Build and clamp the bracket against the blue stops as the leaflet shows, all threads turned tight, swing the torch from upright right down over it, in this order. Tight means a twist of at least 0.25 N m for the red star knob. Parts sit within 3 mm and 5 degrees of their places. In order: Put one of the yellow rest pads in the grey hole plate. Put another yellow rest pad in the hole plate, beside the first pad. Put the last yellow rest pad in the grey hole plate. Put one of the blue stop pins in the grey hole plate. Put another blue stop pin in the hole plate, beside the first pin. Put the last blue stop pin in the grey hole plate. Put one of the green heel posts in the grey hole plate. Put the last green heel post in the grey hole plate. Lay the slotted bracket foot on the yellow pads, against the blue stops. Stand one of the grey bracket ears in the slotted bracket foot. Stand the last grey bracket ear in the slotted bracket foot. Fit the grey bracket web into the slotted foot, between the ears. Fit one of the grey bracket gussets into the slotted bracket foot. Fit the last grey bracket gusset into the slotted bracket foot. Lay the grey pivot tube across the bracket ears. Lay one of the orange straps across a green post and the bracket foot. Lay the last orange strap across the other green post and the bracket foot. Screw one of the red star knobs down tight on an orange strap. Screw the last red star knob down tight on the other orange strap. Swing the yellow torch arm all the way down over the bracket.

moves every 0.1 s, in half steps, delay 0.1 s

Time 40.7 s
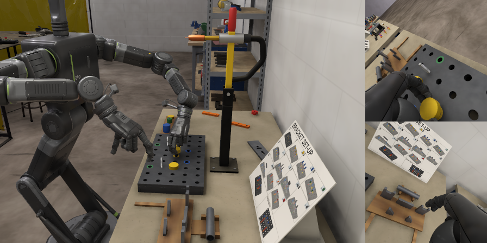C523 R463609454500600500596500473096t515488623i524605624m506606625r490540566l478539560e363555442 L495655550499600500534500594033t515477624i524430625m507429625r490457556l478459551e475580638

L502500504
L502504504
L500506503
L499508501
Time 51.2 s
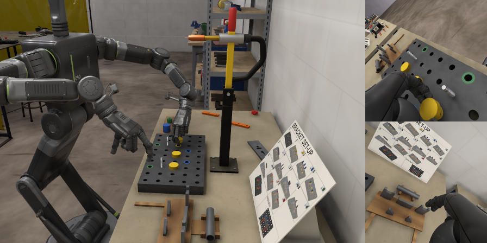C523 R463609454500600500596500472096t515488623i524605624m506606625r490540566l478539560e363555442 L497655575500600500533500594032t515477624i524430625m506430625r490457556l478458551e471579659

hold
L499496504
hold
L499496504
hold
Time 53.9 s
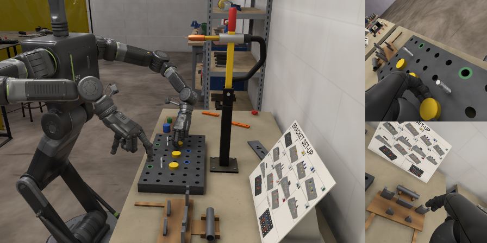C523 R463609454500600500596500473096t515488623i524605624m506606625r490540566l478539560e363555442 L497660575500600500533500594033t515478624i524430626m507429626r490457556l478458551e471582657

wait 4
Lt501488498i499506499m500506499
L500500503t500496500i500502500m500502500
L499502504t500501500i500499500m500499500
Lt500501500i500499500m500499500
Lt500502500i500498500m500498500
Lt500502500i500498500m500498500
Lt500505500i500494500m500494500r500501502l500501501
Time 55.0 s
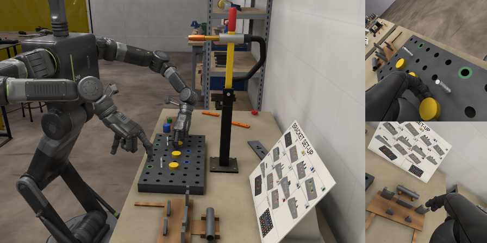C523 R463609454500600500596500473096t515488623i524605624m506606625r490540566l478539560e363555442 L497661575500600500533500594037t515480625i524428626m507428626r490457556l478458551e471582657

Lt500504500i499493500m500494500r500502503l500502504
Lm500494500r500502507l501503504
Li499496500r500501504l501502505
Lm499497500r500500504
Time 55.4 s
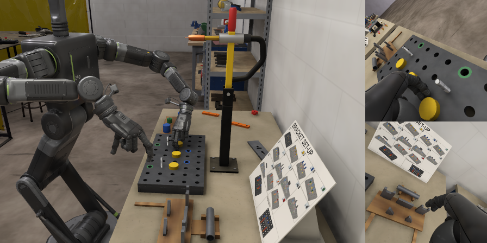C523 R463609454500600500596500473096t515488623i524605624m506606625r490540566l478539560e363555442 L497661576500600500533500594047t515484625i523422626m507422625r490459561l478461554e471582657

Li500499499r500500502
Lm499499500r500500502l500500502
Li500501500r500500502
Li500502500m500501500l500500502
Lt500494499r500501501
L499494501t501489498i500504499m500505499r500501498l501499499
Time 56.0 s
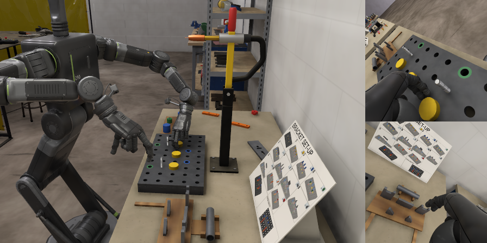C523 R463609454500600500596500473096t515488623i524605624m506606625r490540566l478539560e363555442 L497661576500600500533500594048t515484625i523422625m506420625r490459565l478461559e471582657

L499472501t501485498i500506500m500507499r500500497l501499497
L496446510500502500500t500504500i501500500m501501500r500500501l501500501
L490420534500508500500t499508501r500500502l500500502
L479416568500516500500r500501503l500500502
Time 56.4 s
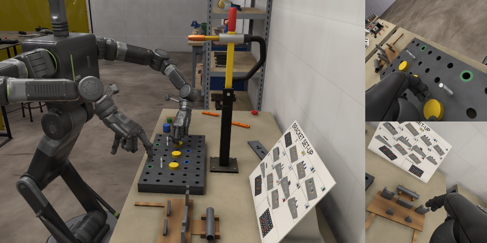C523 R463609454500600500596500473096t515488623i524605624m506606625r490540566l478539560e363555442 L496653577500600501535500594041t515480624i524424625m506424625r490459565l479461559e470578661

L469436606500524500500t500504501l500500501e467460587
L461468631500528500500e455470595
L457500644500532500500e446482592
L457520644499532501500e443496581
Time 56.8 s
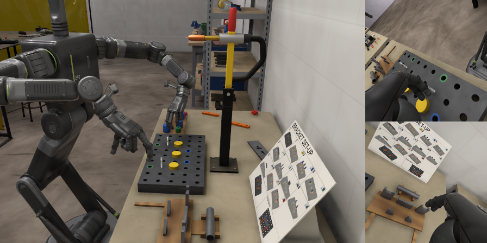C523 R463609455500600500596500473096t515488623i524605624m506606625r490540566l478539560e363555442 L490645599501600500550499587046t515484625i524423625m507423625r490460566l479461560e463572678

L457534636500532503500e445498569
L461538623501528501500
L467536599501522501500
L478524570501516501500
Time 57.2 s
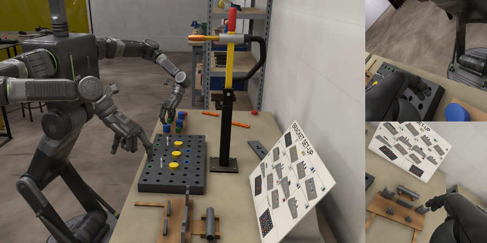C523 R463609455500600500596500472096t515488623i524605624m506606625r490540566l478539560e363555442 L483651620501600500564500577046t515484625i524423625m507423625r490460566l479461560e455572687

L488512536
hold
L500500503500500500500
hold
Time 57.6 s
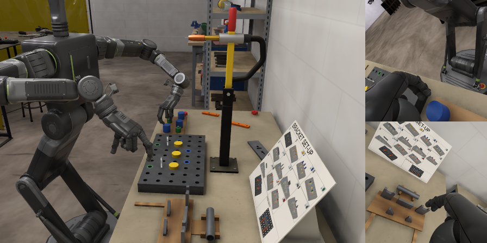C523 R463609455500600500596500473096t515488623i524605624m506606625r490540566l478539560e363555442 L481653627500600500568500574046t515484625i524423625m507423625r490460566l479461560e451572691

hold
L500502500
L499516499
L500530497
L499540499
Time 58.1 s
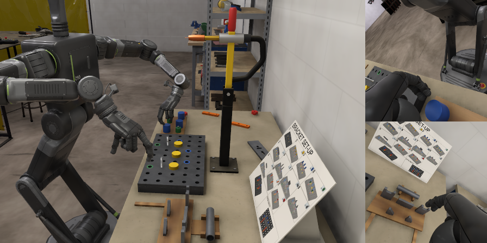C523 R463609455500600500596500473096t515488623i524605624m506606625r490540566l478539560e363555442 L481655627500600500568500574046t515484625i524423625m507423625r490460566l479461560e451573690

L500538500t500496500i500502501m500502501
L500524500t500494500i500504501m500505501
Lm500505500
Lt500494500i500506500m500506500
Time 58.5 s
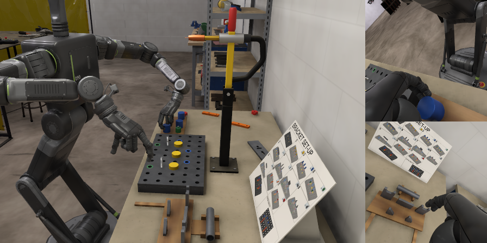C523 R463609455500600500596500473096t515488623i524605624m506606625r490540566l478539560e363555442 L481661626500600500568500574039t515480625i524425626m507426626r490460566l479461560e452576689

Lt500495500i500507500m500506500
Lt500500499i500504500m500501500
Lt500492498i499504499m499504498r500500499l500500499
Lt501484496i498507498m499507497r500500497l500500497
L499496501t502477494i498510497m499510496l501500497
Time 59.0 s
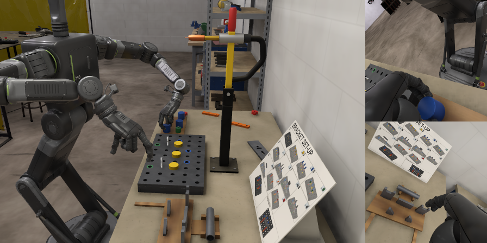C523 R463609455500600500596500472096t515488623i524605624m506606625r490540566l478539560e363555442 L481661626500600500568500574035t515479624i524429626m507428626r490460566l479461559e453576688

L499476501t502479495m500509497r500500497
L500452497i499511498m500510497r500500497l501499498
L505416486500498500500l500500498e499464510
L508396469500496500500i499511497r500500497l500500498
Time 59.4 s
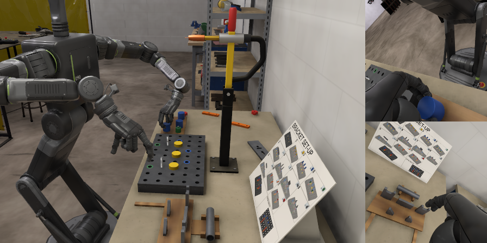C523 R463609455500600500596500473096t515488623i524605624m506606625r490540566l478539560e363555442 L481658626500600500568500574032t515476624i524429626m506429625r490460562l479461556e452575689

L516400433500492500500r500500497l500500498
L524424402500488500500
L532452376500484500500m500509497r500499497l500499498
L536472369500482500500
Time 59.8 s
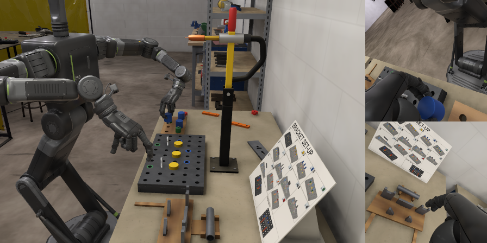C523 R463609455500600500596500472096t515488623i524605624m506606625r490540566l478539560e363555442 L484641616500600500564500577032t515477624i524429625m506429625r490460559l479460554e455570687

L536484366500482500500e561502412
L534488365500482500500r499499499l500499499e558502404
L533494366499484499500e552506398
L533502366499484499500e546512390
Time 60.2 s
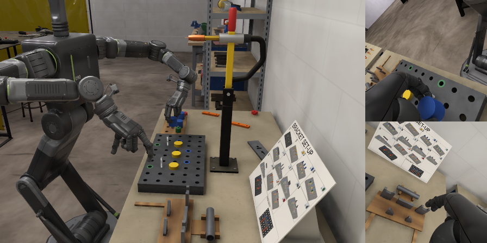C523 R464609454500600500596500473096t515488623i524605624m506606625r490540566l478539560e363555442 L492638587500600501554499584032t515477624i524429625m506429625r490459557l478459552e470571666

L533508369499482499500r500498499l500499499e539514386
L535512370499482499500e529516385
L535520370499482499500e522522375
L535524370499482499500e512522371
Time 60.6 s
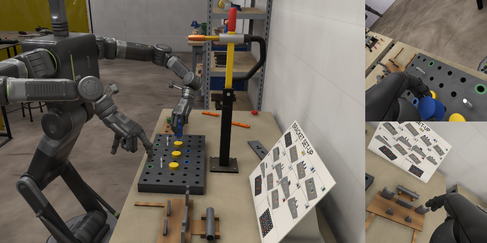C523 R463609454500600500596500473096t515488623i524605624m506606625r490540566l478539560e363555442 L499640562499600501544500590032t515477624i524429625m506429625r490457556l478458551e476574644

L532524376499484499500e502522370
L528526395500486497500e492522380
L519532430500490497500e486524416
L509536467e487524449
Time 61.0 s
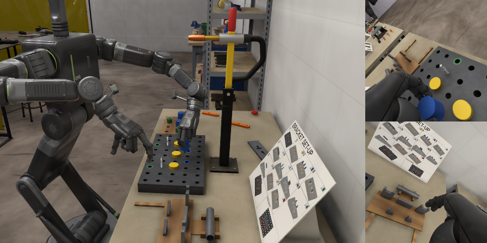C523 R463609454500600500596500472096t515488623i524605624m506606625r490540566l478539560e363555442 L505646539499600501535499594032t515477624i524429625m506429625r490457556l478458551e476578621

L503528494e492518479
Le497508492
hold
L500494503499500499500
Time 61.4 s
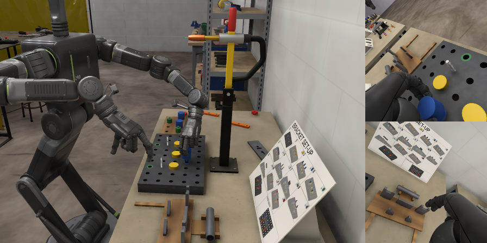C523 R463609455500600500596500473096t515488623i524605624m506606625r490540566l478539560e363555442 L506651537500600501534499594032t515477624i524429625m506429625r490457556l478458551e475581619

hold
L500496503499500499500
L500498503498500496500
L499500504
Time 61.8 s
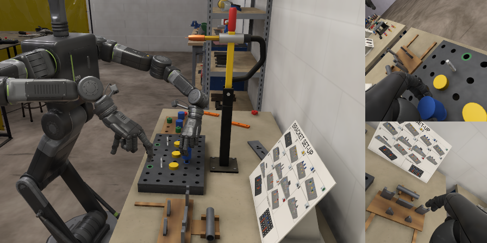C523 R463609454500600500596500473096t515488623i524605624m506606625r490540566l478539560e363555442 L506650537500600500534500594032t515477624i524429625m506429625r490457556l478458551e475581619

L499504504
L499506504
L499508501
L499506501
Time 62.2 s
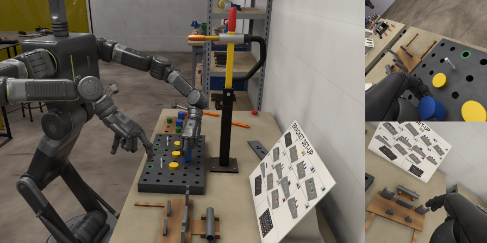C523 R463609454500600500596500473096t515488623i524605624m506606625r490540566l478539560e363555442 L507652537502600500534499594032t515477624i524429625m506429625r490457556l478458551e475582620

L499508501
L499506501
L499506501
L499506501
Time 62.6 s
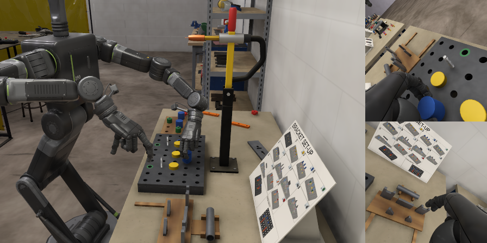C523 R463609454500600500596500472096t515488623i524605624m506606625r490540566l478539560e363555442 L507654537502600500534499594032t515477624i524429625m506429625r490457556l478458551e474583619

L499508501
L499506501
hold
hold
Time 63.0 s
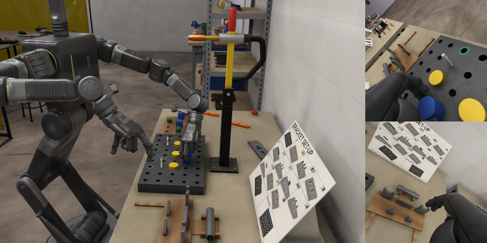C523 R463609454500600500596500473096t515488623i524605624m506606625r490540566l478539560e363555442 L507656537502600500534499594032t515477624i524429625m506429625r490457556l478458551e474584618

L499500501t501484496i498508498m500507498
Lt500495499i499503499m500502499
Lt500501500i500499500m500499500
Lt500501500i500499500
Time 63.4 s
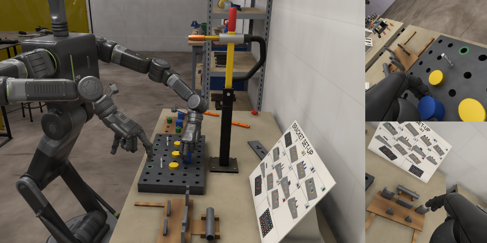C523 R463609454500600500596500473096t515488623i524605624m506606625r490540566l478539560e363555442 L507656537502600500534499594033t515477624i524429625m506429625r490457556l478458551e474584618

Lt500501500i500498500m500498500
Lt500502500i500497500m500497500
L499498504t500505500i500494500m500494500r500501501l500501501
Lt500506500i500496500r500501502l500500503
Lt500503500m500497500r500502506l500501504
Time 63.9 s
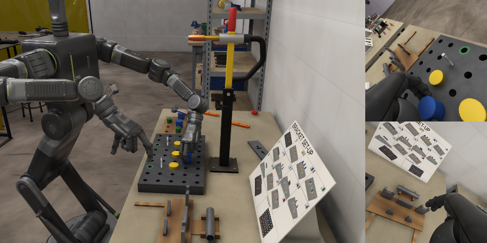C523 R463609454500600500596500473096t515488623i524605624m506606625r490540566l478539560e363555442 L507656537502600500534499594041t515481625i524425625m506425625r490457556l478458551e474584618

Lr500501504l501502506
Lr500503504
Lr500502503l500501502
Lr500501503l500500502
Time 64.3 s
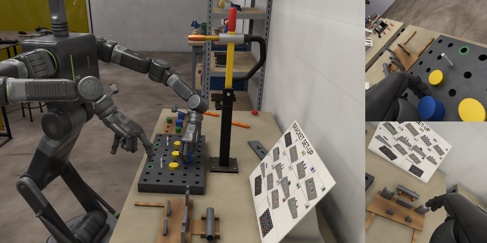C523 R463609454500600500596500473096t515488623i524605624m506606625r490540566l478539560e363555442 L507656537502600500534499594046t515484625i524423625m506422625r490460561l478460557e474584618

Lr500500502
hold
Lr500499501
L499494501r500499501
L497476503r500499501l501501501
L497448506r500500501
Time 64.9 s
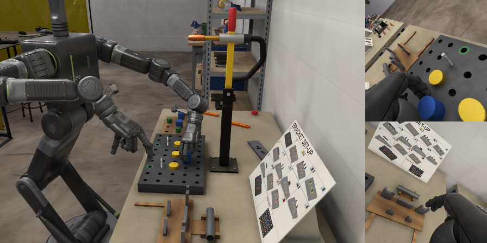C523 R463609454500600500596500473096t515488623i524605624m506606625r490540566l478539560e363555442 L507656537502600500534499594046t515484625i524423625m506422625r490460565l478460559e474584618

L498414520499502499500r500500501e521448539
L497396541500504500500e521436559
L492412584500508500500e518444591
L489444619500512503500e506466613
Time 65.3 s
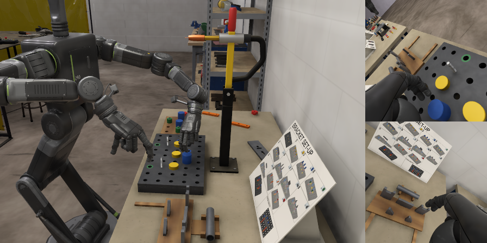C523 R463609454500600500596500473096t515488623i524605624m506606625r490540566l478539560e363555442 L506641541503600500535499594046t515484625i524423625m506422625r490460566l479461560e477574630

L489478646500516503500e492486628
L487494650500518503500e484496619
L487508650499518501500e475502614
L489516649499516501500e470506604
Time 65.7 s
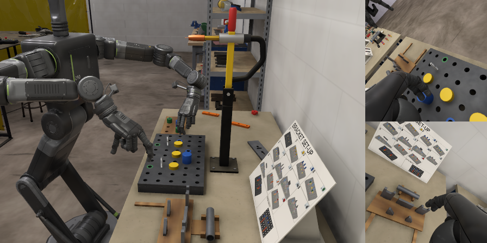C523 R463609455500600500596500473096t515488623i524605624m506606625r490540566l478539560e363555442 L504636567502600499544500590046t515484625i524423625m506422625r490460566l479461560e474572653

L487522648501516501500e465508596
L487528648501518501500e460506589
L487530648501518501500e458504582
L490534647501516501500e457504575
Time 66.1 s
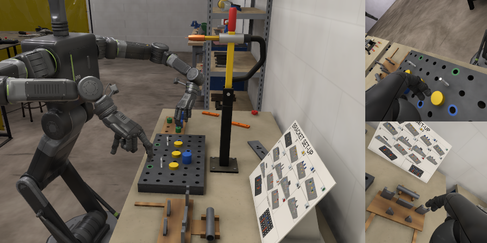C523 R463609454500600500596500472096t515488623i524605624m506606625r490540566l478539560e363555442 L502640591502600499552500585046t515484625i524423625m506422625r490460566l479461560e469572667

L489538646501516501500e457506566
L489538643501516501500e461502556
L490538639501516501500
L489536628501514501500
